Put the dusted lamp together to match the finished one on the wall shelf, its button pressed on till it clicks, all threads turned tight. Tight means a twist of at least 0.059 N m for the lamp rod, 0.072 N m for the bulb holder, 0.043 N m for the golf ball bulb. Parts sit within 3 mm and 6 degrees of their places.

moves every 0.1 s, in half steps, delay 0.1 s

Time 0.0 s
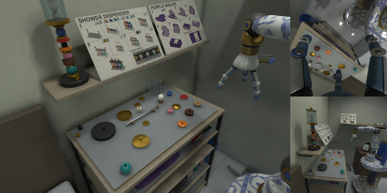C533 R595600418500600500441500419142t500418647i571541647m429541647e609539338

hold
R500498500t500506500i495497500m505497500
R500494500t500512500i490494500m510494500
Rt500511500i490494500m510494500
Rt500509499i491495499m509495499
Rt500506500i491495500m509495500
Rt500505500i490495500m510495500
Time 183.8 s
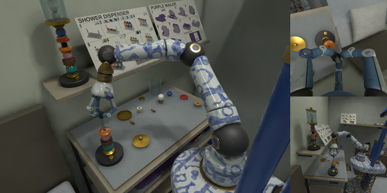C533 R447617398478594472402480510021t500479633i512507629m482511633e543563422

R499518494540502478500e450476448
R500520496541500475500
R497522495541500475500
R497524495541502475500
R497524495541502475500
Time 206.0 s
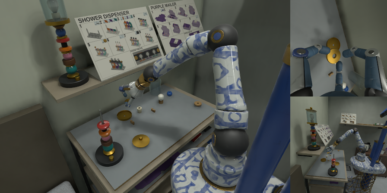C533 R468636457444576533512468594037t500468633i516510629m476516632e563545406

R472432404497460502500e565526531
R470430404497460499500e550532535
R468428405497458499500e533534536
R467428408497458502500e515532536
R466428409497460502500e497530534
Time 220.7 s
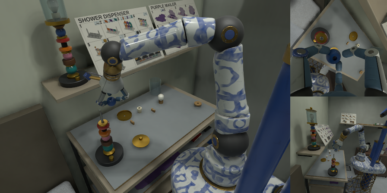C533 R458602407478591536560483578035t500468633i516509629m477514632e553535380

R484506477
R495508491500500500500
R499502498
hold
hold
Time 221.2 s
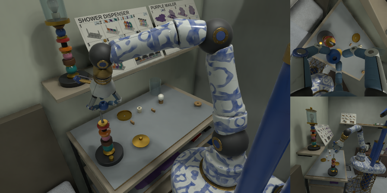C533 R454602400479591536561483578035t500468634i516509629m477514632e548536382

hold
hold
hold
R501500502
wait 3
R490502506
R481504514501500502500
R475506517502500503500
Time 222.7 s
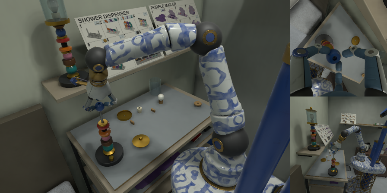C533 R448606404477590537561484577035t500468633i516509629m477514632e543539387

R500526500498500501500
R499536503495500499500
R501546502491498496500
R501556502489498493500
R501550502490500495500
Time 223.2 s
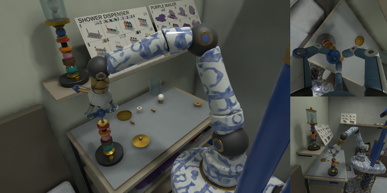C533 R448616404479592532560486578035t500468634i516509629m477513632e541541390

R500534500493500497500t500505498m504495498
R500516500t500502499m501498499
Rt500499501m499500500
Ri501501500m499501500
Rt500497503i502501500m498501500
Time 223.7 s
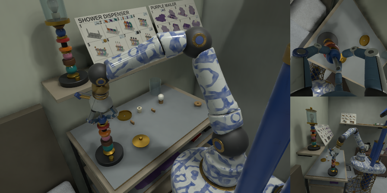C533 R448623404481594529560488579036t500467634i516509629m477514632e538544394

Rt500498503i503502500m498502500
Rt500495506i507504501m494504505
Rt500497504i512507507m494503505
Rt500497502i511506508
Rt500502497m497501501
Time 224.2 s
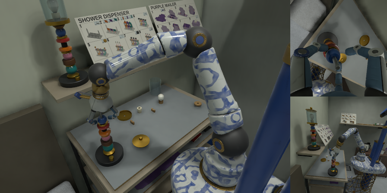C533 R448623404481594529560488579052t500462640i526515633m471517637e539544394

Rt500501497i503502502
Rt500502498i502501501
Rt500501498
Rt500501500
Rt500499500
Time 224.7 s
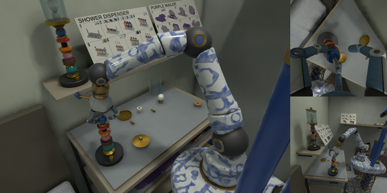C533 R448623404481594529560488579056t500464638i531518638m469518637e539544394

Rt500499501
hold
R501498502t500498502i502502502m498501503
R501484502t500499502
R500466500i502501502e507498500
R502440499e510494497
R502422499
R504422502
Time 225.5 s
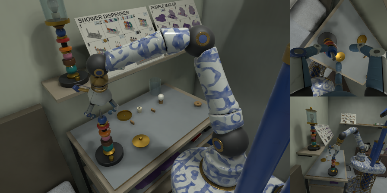C533 R448613404481594529560488579061t500462640i534519640m467519640e540543393

R512436509499500498500t500499500
R532466525
R554496540497500499500e551484495
R574518553496500498500e565482491
R587530566e569482482
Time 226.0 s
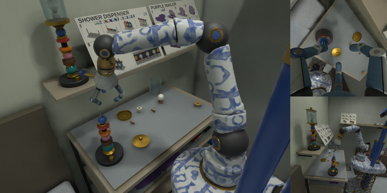C533 R457603411481594527560489579061t500462640i534519640m467519640e549539390

R593540568498500497500e565486479
R593546568495500496500e557492486
R592550571495500496500e550498498
R592552571497500495500e547502509
R593554568e547506516
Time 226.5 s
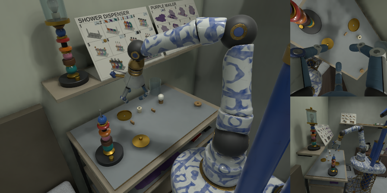C533 R483615430483596524559490580061t500462640i534519640m467519640e566535386

R592554566498502497500e547510523
R592554566498502497500e544514527
R590552567498502497500e544518530
R591550569500502496500e545522531
R593550568499500494500
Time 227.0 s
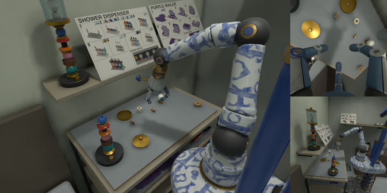C533 R508630448485596522560491580061t500461640i534519640m467519640e579539392

R593550568
R591550569498502497500e544532534
R591548569498502497500e548538536
R594548570498500497500e545540536
R594548570498500497500e544542534
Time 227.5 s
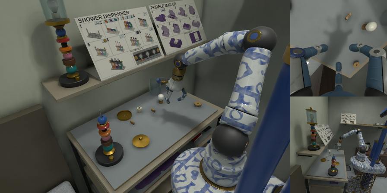C533 R534644467488597519559491580061t500461640i534519640m467519640e593548402

R592548571500500496500e541546533
R592548571500502496500e539550533
R591546569500502496500e536552532
R594548570500500496500e534556533
R592546571500500496500e530558531
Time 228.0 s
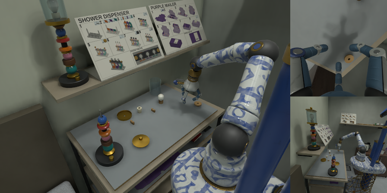C533 R559658485491598517559492580061t500461640i534519640m467519640e605562412

R582542562500502496500e522554529
R567536553e516548526
R542532538501500497500
R516524526
R503512512
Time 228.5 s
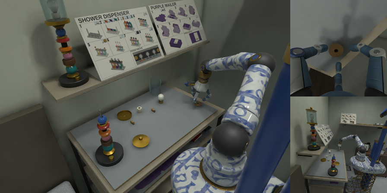C533 R577669499493599515559492580061t500461640i534519640m467519640e611576419

R500502504
hold
hold
hold
R496510505
R492522510
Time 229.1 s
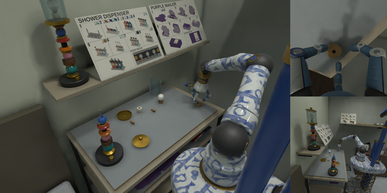C533 R577670500493599516559491580061t500461640i534519640m467519640e611578420

R494528509
R498526504
R498516501
hold
hold
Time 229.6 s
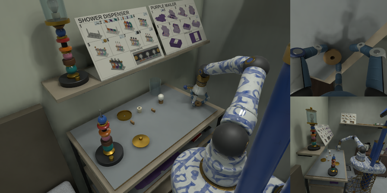C533 R576676502493599516559491580061t500461640i534519640m467519640e609581423

Rt500502499i497499497m503499497
Rt500505494i495497494m505498494
Rm504498494
Ri496498495m504497495
Rt500499503i496498498m499500501
Rt500499505i499499500m502498500
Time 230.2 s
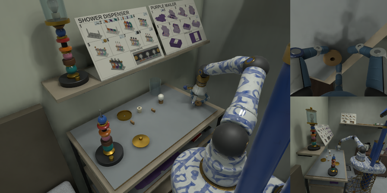C533 R576676502493599516559491580051t500465634i528516634m471518634e609581423

Rt500503503i497498500m505496499
Rt500505500i495497499m508495497
Rt500506498
Rt500508494i494497496m507494495
Rt500508493m506493496
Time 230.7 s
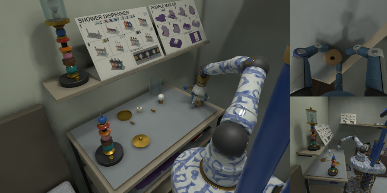C533 R576676502493599516559491580045t500465639i523513633m474517634e609581423

hold
hold
hold
R498486497
R491474489t500506498i500500501m504491497
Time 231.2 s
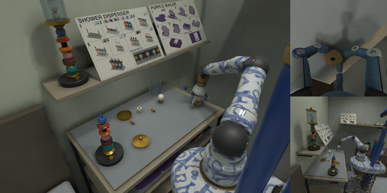C533 R576676502493599516559491580042t500466635i519511629m475518633e609581423

R469466472498500501500
R445460456e487458482
R427456441497500499500e480452479
R417452433495500499500e470446478
R413448429e465444477
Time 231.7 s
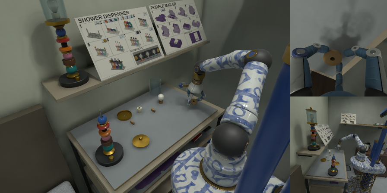C533 R565667493493599515559492580042t500465635i519511630m475517633e606571419

R410448428496500500500e462448476
R410448428494500501500e460452477
R411448430494500501500e459456478
R413448429495500499500e459460478
R411448427495500499500e457464479
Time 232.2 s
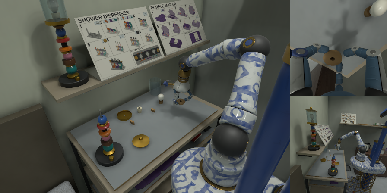C533 R541652473494599512559494580042t500465635i519511630m475517633e595556412

R410448428494500501500e457468479
R411448430e455472480
R411448430496500500500m504491497e454474481
R410448428495498499500e453478484
R410448428494498501500e452482487
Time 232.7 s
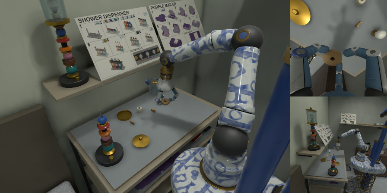C533 R516638453495599509559496580042t500465635i519511630m475517633e583547405

R411448430494500501500e452486487
R413446429e452490490
R413446429496500500500e449492493
R414448431496500500500e446494495
R411448430496498500500e443500499
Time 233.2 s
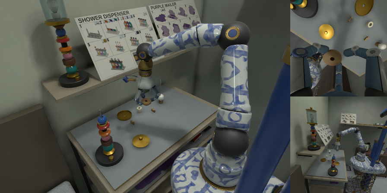C533 R492624434495600505559499581042t500465635i519511630m474516633e569542402

R413448429496500500500e440504501
R413450429496500500500e436508502
R412452432496500500500e428514501
R413454434e425518499
R424462441497500502500e431518498
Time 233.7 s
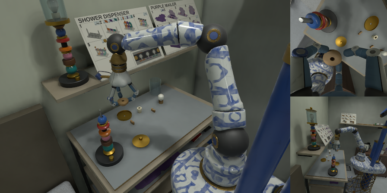C533 R467609414496600501559501581042t500465635i519511630m474516633e551544402

R438472451e441516496
R461490470498500501500
R479508485
R492508495
hold
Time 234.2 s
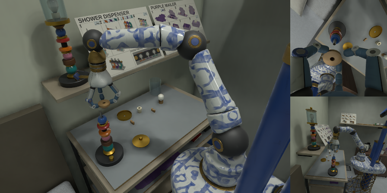C533 R453605403496600499559503581042t500465635i519511630m474516633e537548401

hold
R489502505
R478504506502500499500
R476508507503500498500
R481512507503500498500
